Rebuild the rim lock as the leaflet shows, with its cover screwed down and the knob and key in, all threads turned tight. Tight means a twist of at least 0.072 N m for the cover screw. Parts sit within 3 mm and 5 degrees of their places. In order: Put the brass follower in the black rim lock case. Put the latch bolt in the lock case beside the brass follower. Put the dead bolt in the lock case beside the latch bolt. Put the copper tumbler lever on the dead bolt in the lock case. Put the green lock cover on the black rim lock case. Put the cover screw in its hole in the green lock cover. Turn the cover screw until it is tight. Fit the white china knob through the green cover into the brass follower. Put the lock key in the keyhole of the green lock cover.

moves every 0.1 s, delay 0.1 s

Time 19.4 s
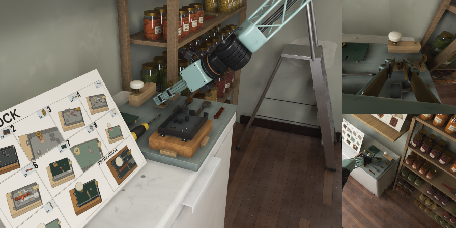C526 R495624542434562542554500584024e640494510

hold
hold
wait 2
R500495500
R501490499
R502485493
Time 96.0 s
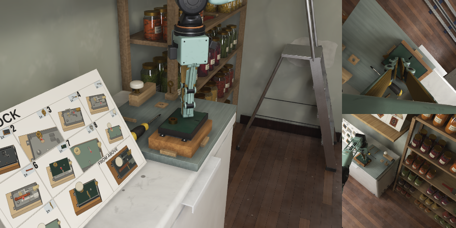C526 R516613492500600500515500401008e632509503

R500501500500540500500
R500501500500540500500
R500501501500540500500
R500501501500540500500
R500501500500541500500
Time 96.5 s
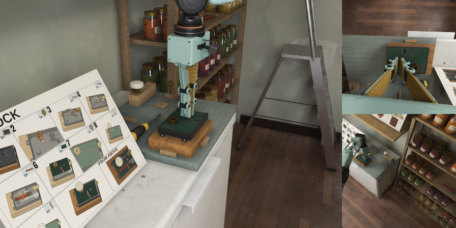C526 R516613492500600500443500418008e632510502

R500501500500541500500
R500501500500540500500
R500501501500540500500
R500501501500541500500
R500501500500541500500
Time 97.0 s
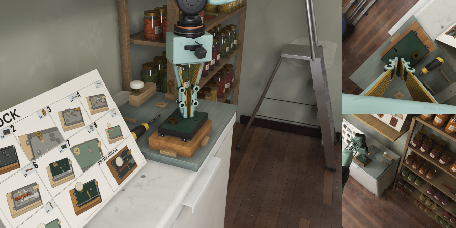C526 R516613492500600500402500480008e632510502

R500501500500540500500
R500501500500540500500
R500501501500540500500
R500501501500540500500
R500501500500541500500
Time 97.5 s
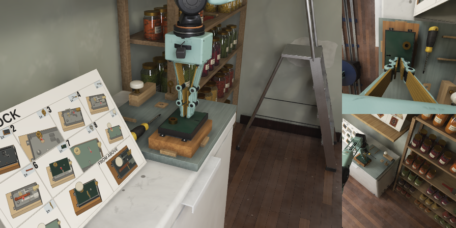C526 R516613492500600500415500553008e632510503

R500501500500541500500
R500501500500540500500
R500501500500535500507
R500501500500521500500
hold
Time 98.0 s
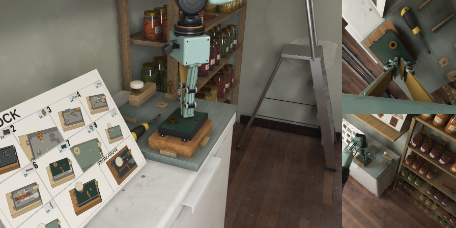C526 R516613492500600500469500595008e632510503

hold
hold
hold
R500501500500494500500
R500501500500479500500
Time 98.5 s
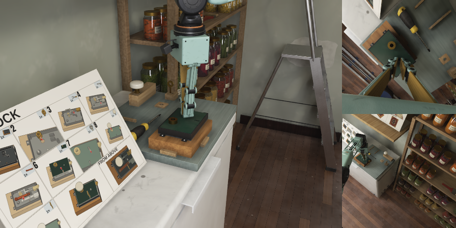C526 R516613493500600500471500596014e632510503

R500502500500465500500
R499501500500459500500
R499501500500458500500
R500501499500458500500
R500501499500459500500
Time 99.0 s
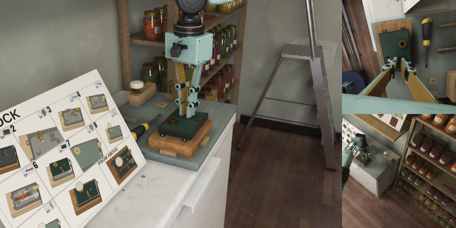C526 R516613493500600500419500558015e632510503

R500501499500459500500
R500501500500459500500
R500501500500459500500
R500501500500460500500
R500501501500460500500
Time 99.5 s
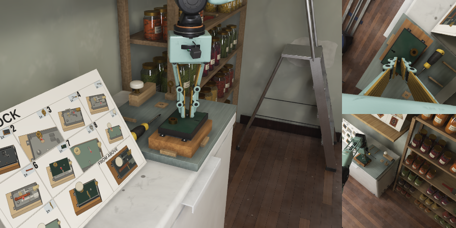C526 R516613492500600500401500486015e632510503

R500501501500459500500
R499500500500459500500
R499500500500460500500
R500500500500460500500
R500501500500459500500
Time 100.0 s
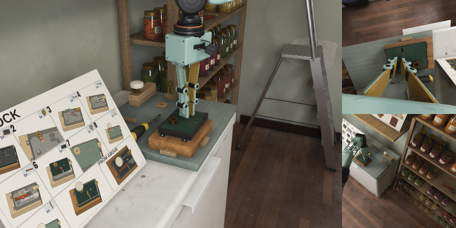C526 R516613493500600500438500422015e632510503

R500500500500459500500
R500500500500460500500
R500500500500460500500
R500500500500459500500
R500501500500459500500
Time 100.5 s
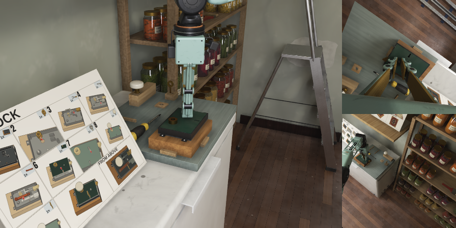C526 R516613493500600500509500400015e632510503

R500501500500460500500
R500501499500460500500
R500501500500460500500
R500501500500460500500
R500501500500459500500
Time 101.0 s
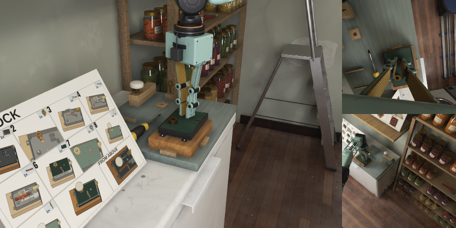C526 R516613492500600500575500434015e632510503

R500501500500459500500
R500501501500460500500
R500501501500460500500
R500501500500460500500
R500502499500459500500
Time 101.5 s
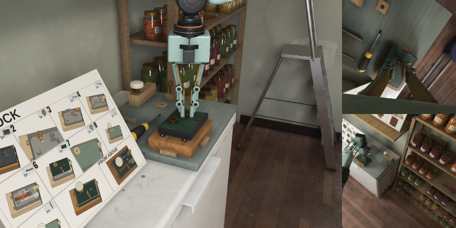C526 R516613493500600500600500504015e632510503

R500502500500459500500
R500502500500460500500
R499502500500467500500
R500502500500483500500
hold
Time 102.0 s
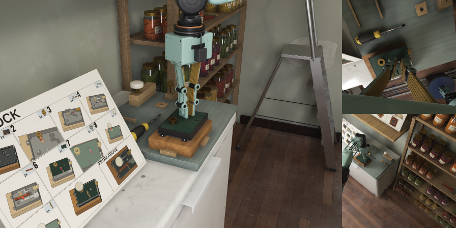C526 R516613492500600500575500566015e632510503

R500502500500500500493
hold
hold
hold
R500501500500501500497
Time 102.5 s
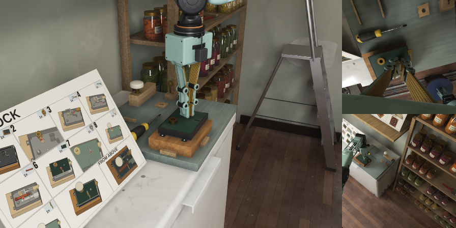C526 R516613493500600500574500567008e632510503

hold
hold
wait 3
R500501500500517500500
R500501500500534500500
R500501500500541500500
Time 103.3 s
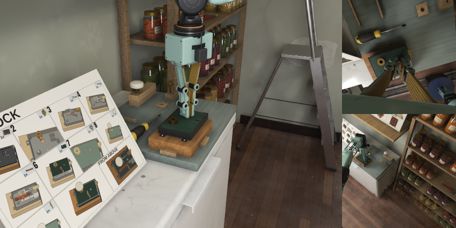C526 R516613493500600500580500560008e632510503

R500501500500542500500
R500501500500542500500
R500501500500542500500
R500501500500542500500
R500501500500542500500
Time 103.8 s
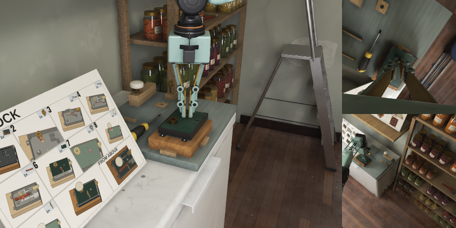C526 R516613493500600500599500488008e632510503

R500501500500542500500
R499501500500541500500
R499501500500541500500
R499501500500542500500
R499501500500542500500
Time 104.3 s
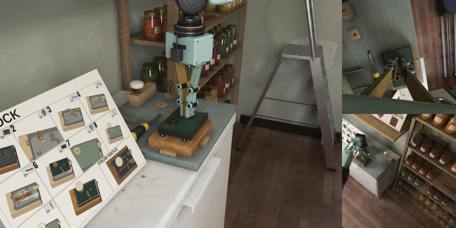C526 R516613493500600500564500423008e632510503

R499501500500542500500
R499501500500542500500
R499501500500541500500
R499501500500541500500
R499501500500542500500
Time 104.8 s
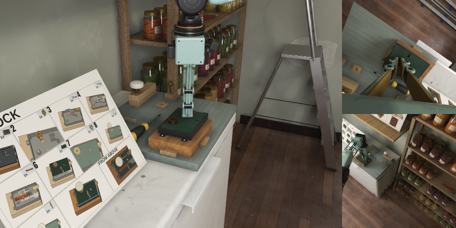C526 R516613492500600500493500400008e632510503

R499501500500542500500
R499501500500542500500
R500501500500542500500
R500501500500541500500
R500501501500541500500
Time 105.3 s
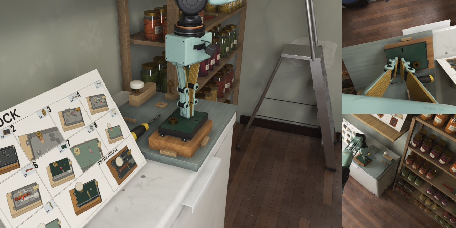C526 R516613492500600500426500433008e632510503

R500501501500541500500
R500501500501541500500
R500501500501541500500
R500501500500541500500
R500501501500541500500
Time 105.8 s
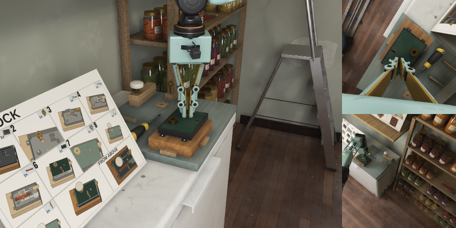C526 R516613492500600500400500502008e632510502

R500501501500541500500
R500501500500541500500
R500501500500541500500
R500501500500541500500
R500501501500541500500
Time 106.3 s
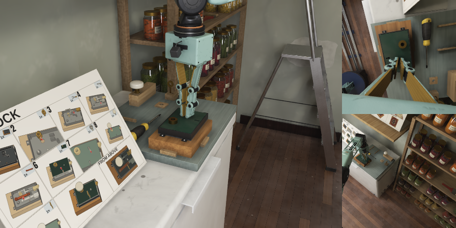C526 R516613492500600500429500571007e632510503

R500501501500535500507
R500501500500520500500
hold
hold
R500502500500494500500
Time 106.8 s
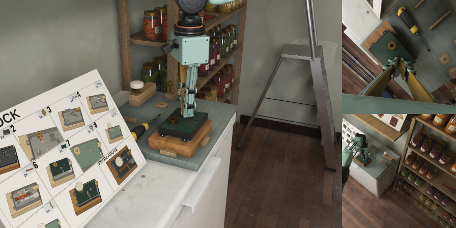C526 R516613493500600500471500596014e632510503

R500502500500479500500
R500502500500465500500
R499501500500458500500
R499501500500457500500
R500501500500458500500
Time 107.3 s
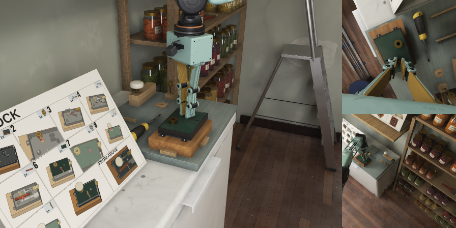C526 R516613493500600500434500575014e632510503

R500501499500458500500
R500501499500458500500
R500501500500458500500
R500501501500458500500
R500501501500458500500
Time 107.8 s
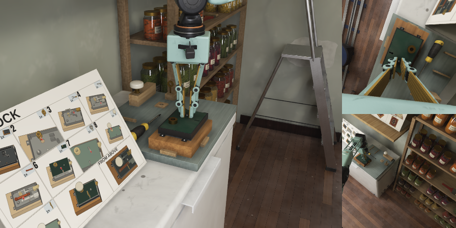C526 R516613492500600500400500507015e632510503

R500501500500459500500
R499501500500459500500
R499500500500459500500
R499500500500459500500
R500500500500459500500
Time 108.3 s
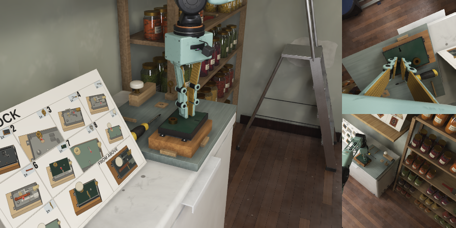C526 R516613493500600500424500435015e632510503

R500500500500459500500
R500500500500459500500
R500500500500459500500
R500501500500459500500
R500500500500459500500
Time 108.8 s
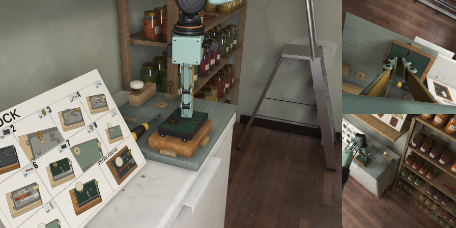C526 R516613493500600500491500400015e632510503

R500500500500459500500
R500500500500459500500
R500500500500459500500
R500500500500459500500
R500500500500459500500
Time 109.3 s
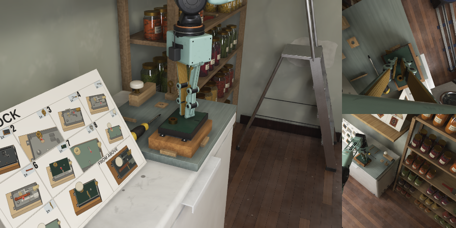C526 R516613493500600500563500422015e632510503

R500501500500459500500
R500501500500459500500
R500501500500459500500
R500501500500459500500
R500501500500459500500
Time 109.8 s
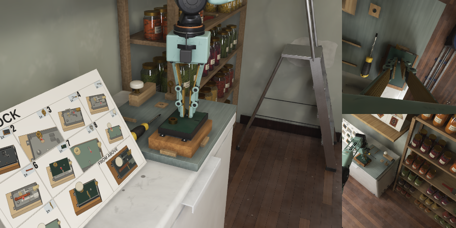C526 R516613493500600500599500488015e632510503

R500501500500459500500
R500501500500459500500
R500501501500459500500
R500501501500459500500
R500501500500459500500
